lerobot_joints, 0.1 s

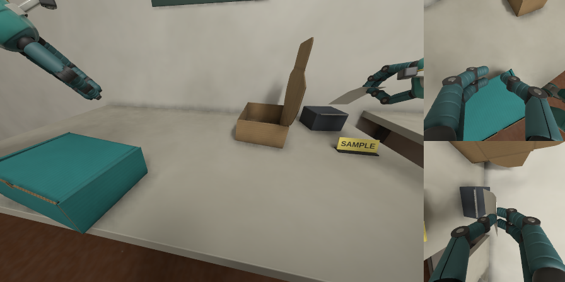R joints 45 86 -51 96 18 -18 76, 623 -463 986, 92 4 -39, 39 2 92, 0, tips 0 -4 143, 12 9 146, -12 9 146. L joints 62 84 -48 114 93 -57 89, 492 242 1005, 39 -40 -83, -73 -68 -1, 20, tips 0 19 145, 12 -18 147, -12 -18 147. Torso joints 480. Base. Head 0 30. Camera 199 0 1059, 87 0 -50, 0 -100 0
{"right_j1.pos": 44.6, "right_j2.pos": 86.2, "right_j3.pos": -51.1, "right_j4.pos": 95.9, "right_j5.pos": 18.2, "right_j6.pos": -18.3, "right_j7.pos": 75.6, "right_grip.pos": 0, "right_thumb_x.pos": 0.0, "right_thumb_y.pos": -3.7, "right_thumb_z.pos": 143.4, "right_index_x.pos": 11.5, "right_index_y.pos": 9.3, "right_index_z.pos": 145.9, "right_middle_x.pos": -11.5, "right_middle_y.pos": 9.2, "right_middle_z.pos": 146.3, "left_j1.pos": 62.2, "left_j2.pos": 83.6, "left_j3.pos": -48.0, "left_j4.pos": 114.4, "left_j5.pos": 92.7, "left_j6.pos": -56.7, "left_j7.pos": 88.6, "left_grip.pos": 16, "left_thumb_x.pos": 0.0, "left_thumb_y.pos": 19.1, "left_thumb_z.pos": 145.4, "left_index_x.pos": 11.5, "left_index_y.pos": -18.0, "left_index_z.pos": 146.9, "left_middle_x.pos": -11.5, "left_middle_y.pos": -17.7, "left_middle_z.pos": 146.7, "t1.pos": 479.7, "forward.pos": 0.0, "left.pos": 0.0, "turn_left.pos": 0.0, "pan.pos": -0.1, "tilt.pos": 30.1}

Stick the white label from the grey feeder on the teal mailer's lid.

{"right_j1.pos": 28.1, "right_j2.pos": 92.3, "right_j3.pos": -38.2, "right_j4.pos": 104.4, "right_j5.pos": 9.5, "right_j6.pos": -13.5, "right_j7.pos": 83.1, "right_grip.pos": 0, "right_thumb_x.pos": 0.0, "right_thumb_y.pos": 2.4, "right_thumb_z.pos": 140.3, "right_index_x.pos": 11.5, "right_index_y.pos": 3.2, "right_index_z.pos": 143.4, "right_middle_x.pos": -11.5, "right_middle_y.pos": 3.1, "right_middle_z.pos": 143.4, "left_j1.pos": 62.5, "left_j2.pos": 83.5, "left_j3.pos": -48.2, "left_j4.pos": 113.3, "left_j5.pos": 93.7, "left_j6.pos": -58.1, "left_j7.pos": 87.0, "left_grip.pos": 16, "left_thumb_x.pos": 0.0, "left_thumb_y.pos": 19.4, "left_thumb_z.pos": 145.5, "left_index_x.pos": 11.5, "left_index_y.pos": -18.3, "left_index_z.pos": 147.0, "left_middle_x.pos": -11.5, "left_middle_y.pos": -17.6, "left_middle_z.pos": 147.2, "t1.pos": 479.9, "forward.pos": 0.0, "left.pos": 0.2, "turn_left.pos": 0.0, "pan.pos": -0.1, "tilt.pos": 30.1}
